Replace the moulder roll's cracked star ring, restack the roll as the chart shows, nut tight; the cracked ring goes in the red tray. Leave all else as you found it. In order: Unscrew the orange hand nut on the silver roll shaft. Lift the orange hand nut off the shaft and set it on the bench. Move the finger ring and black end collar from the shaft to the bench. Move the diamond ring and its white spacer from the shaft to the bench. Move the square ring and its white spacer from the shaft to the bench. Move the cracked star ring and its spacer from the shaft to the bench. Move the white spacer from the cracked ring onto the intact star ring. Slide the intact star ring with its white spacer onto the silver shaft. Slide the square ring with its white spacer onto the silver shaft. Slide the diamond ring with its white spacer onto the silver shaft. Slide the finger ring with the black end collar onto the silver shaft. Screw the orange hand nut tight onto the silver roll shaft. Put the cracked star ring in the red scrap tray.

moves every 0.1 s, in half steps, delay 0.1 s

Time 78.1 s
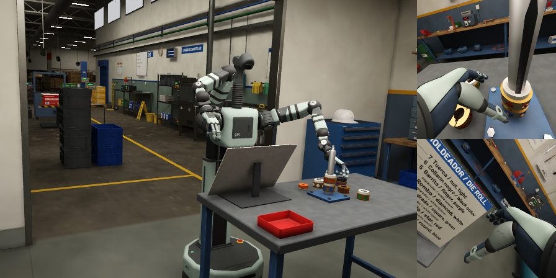C509 R508558654500600501549500413080t513490603i518589604m503590605r489590602e524482724 L670606687469579447414501551080t513510603i520414605m505411605r492466554e660526782

L598512490498494501500
L595510490498496501500
L589510491497496502500
L580514491496494500500
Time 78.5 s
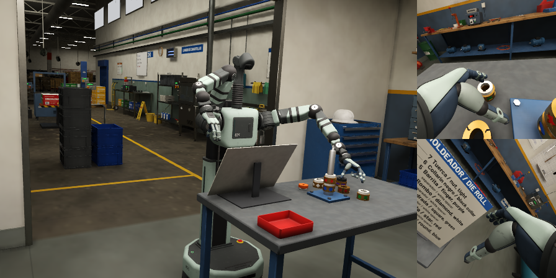C509 R508559654500600501549500413080t513490603i518589604m503590605r489590602e524482724 L691609685470578445413500548080t513511603i520411604m505410605r492466555e661532778

L559526490
L533536486
L511534487
L498524492
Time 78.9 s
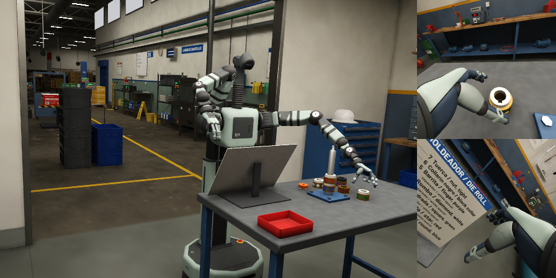C509 R509558654500600501549500413080t513490603i518589604m503590605r489590602e524482724 L705615683470577443411500546080t513511603i520411604m505410605r492466555e661541771

L495510498
hold
hold
hold
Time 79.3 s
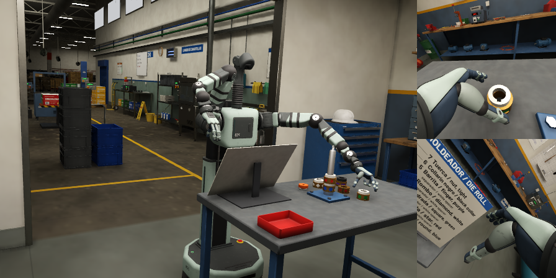C509 R508558654500600501549500413080t513490603i518589604m503590605r489590602e524482724 L705618682471577443411501546080t513511603i520411604m505410605r492466555e661544769

L495508496t500493502i500502501m500502500
L492518491t500490502i500505501m500505500
L490530487t500487501i500508501m500509500
L488538484t500487500i500510500m500511500
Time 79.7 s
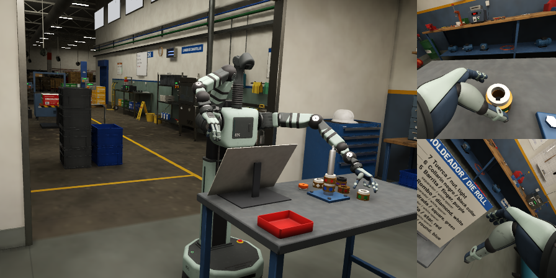C509 R508558654500600501549500413080t513490603i518589604m503590605r489590602e524482724 L704620681471577443411501546080t513506604i520413605m505412605r492466555e661545768

L489534485t500490500i500510500m500511500
L492524491500500500500t500491500i500511500m500511500
L495510496t500501500i500511500m500511500
L496502498i500511500m500512500
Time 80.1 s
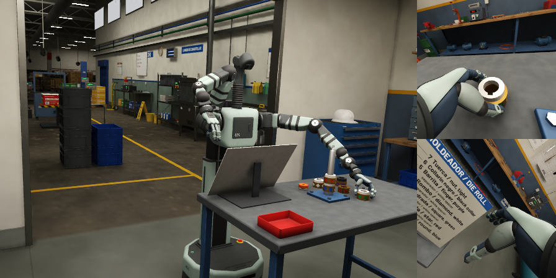C509 R508558654500600501549500413080t513490603i518589604m503590605r489590602e524482724 L703628678470577443411500546056t513496605i520428606m505427605r492466555e659552764

Lt500491500i499500500m500501500
Lt501475498i499504500m500504499r500500498
Lt502463494i499509499m500508498
Lt503464493i499513499m500512497r500500497
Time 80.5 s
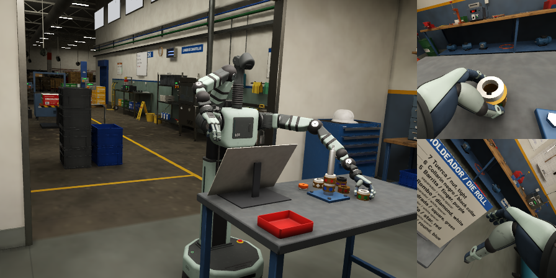C509 R509558654500600501549500413080t513490603i518589604m503590605r489590602e524482724 L703628678470577443411500546054t513496605i520429606m505429606r492466555e659552764

Li499516498m500515496
Lr500500498
Li498516498r500500498
Lt503466492i498515498r500500498
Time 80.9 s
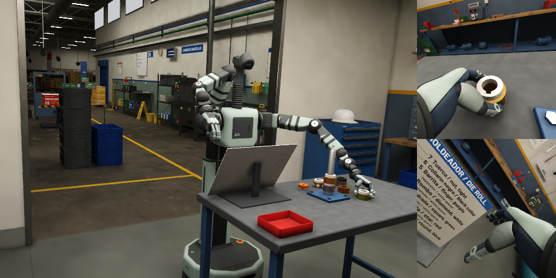C509 R508558654500600501549500413080t513490603i518589604m503590605r489590602e524482724 L702628678470577443411500546052t513494605i521429606m505429605r492466551e659552764

L500494500
L500484500r500500498
L498470501
L496442500
L489418504i499516498m500516497r500499498
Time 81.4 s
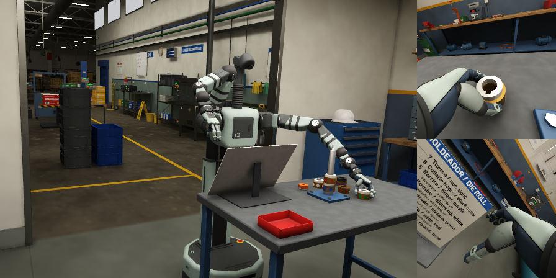C509 R509559654500600501549501413080t513490603i518589604m503590605r489590602e524482724 L703626677470577443411500546052t512493605i520428605m505428605r492466549e659550764

L475398509
L461392515502502499500e503420546
L448396518
L440400520502502499500r500499499
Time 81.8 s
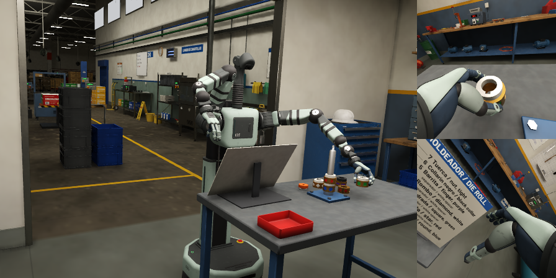C509 R509558654500600501549500413080t513490603i518589604m503590605r489590602e524482724 L698608679471577443411500546052t512492605i520428605m505428605r492465547e660535772

L437404522502502499500
L435404523502504499500
L434404521
L436404520502502499500
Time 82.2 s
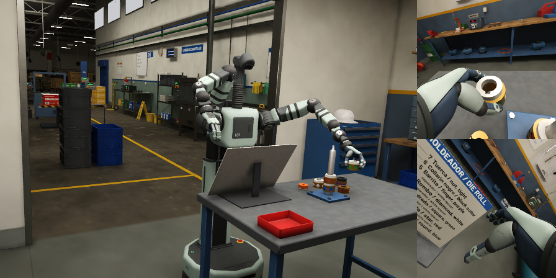C509 R509558654500600501549500413080t513490603i518589604m503590605r489590602e524482724 L686589683470578445412500548052t512492605i520428605m505428605r492464547e658520783

L436404520502502499500
L437406522503504498500
L442412519
L450424517
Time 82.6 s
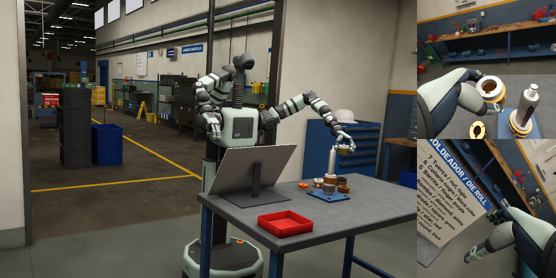C509 R509558654500600501549500413080t513490603i518589604m503590605r489590602e524482724 L673570688470579446413501549052t512492605i520428605m505428605r492464546e653509792

L465448511
L479468507
L489484504503502501500
L495488503t505468493
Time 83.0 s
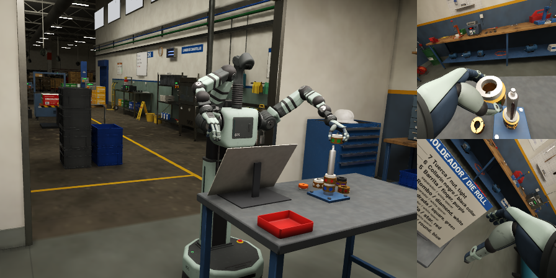C509 R508558654500600501549500413080t513490603i518589604m503590605r489590602e524482724 L666559690470579447413501550052t512492605i520428605m505428605r492464546e649504796

hold
hold
hold
hold
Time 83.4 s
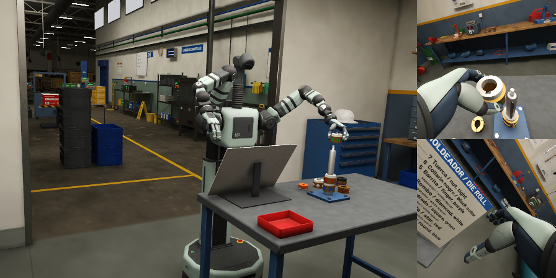C509 R509558654500600501549500413080t513490603i518589604m503590605r489590602e524482724 L665558690469580448414500550052t513493605i520428605m505428605r492464546e649503796

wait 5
L491496492
L484496479
L471496461499502498500
L465500451499504498500
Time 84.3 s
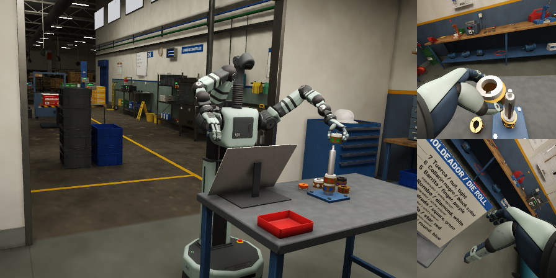C509 R509558654500600501549500413080t513490603i518589604m503590605r489590602e524482724 L664558688469580448414500550052t513493605i520428605m505428605r492464546e648502794

L468510456
L480522472498502501500t502467493
L491530492
L497532502e514520488
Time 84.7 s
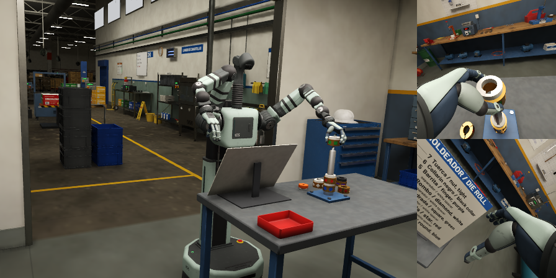C509 R508559654500600501549500413080t513490603i518589604m503590605r489590602e524482724 L658561679468580448415500552052t513493605i520428605m505428605r492464546e647501785

L498530505
L499528503
L498526501
L498528501
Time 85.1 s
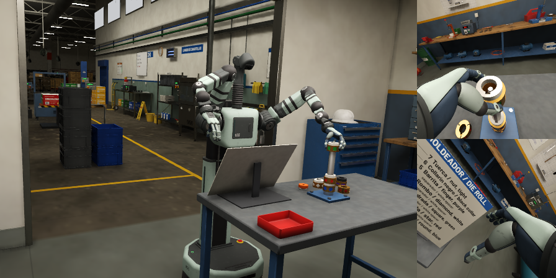C509 R509558654500600501549500413080t513490603i518589604m503590605r489590602e524482724 L658569679468579448415500553052t512493605i520428605m505428605r492464546e649505783

L497532502
L498540504
L498546504
L499550503
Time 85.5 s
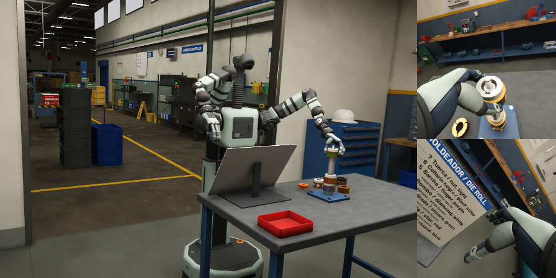C509 R508558654500600501549500413080t513490603i518589604m503590605r489590602e524482724 L658577679468579448415500552052t512493605i520428605m505428605r492464546e651508781

L499562503
L499570503
L499562503
L498542501
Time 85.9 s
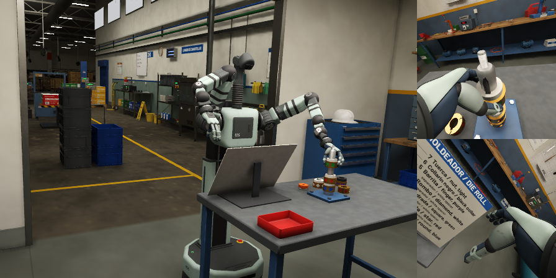C509 R508559654500600501549500413080t513490603i518589604m503590605r489590602e524482724 L658590679468579448415500552052t512493605i520428605m505428605r492464546e654514777

L498526504
L498518504
L499508503
L498500501
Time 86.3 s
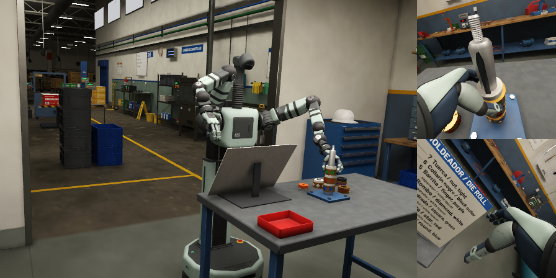C509 R508558654500600501549500413080t513490603i518589604m503590605r489590602e524482724 L658598679468579448415500552052t512493605i520428605m505428605r492464546e655518774

L498500501502500499500
hold
hold
Lt502475496i498512499m500512498
